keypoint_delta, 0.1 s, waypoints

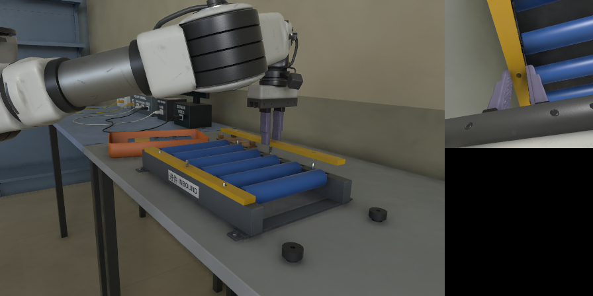R 115 155 734, 1 100 -1, -82 0 -57, 23. Base. Camera 1043, 0 24 97, 100 -2 0

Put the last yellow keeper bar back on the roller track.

R500509500490499493510499507 B500500500
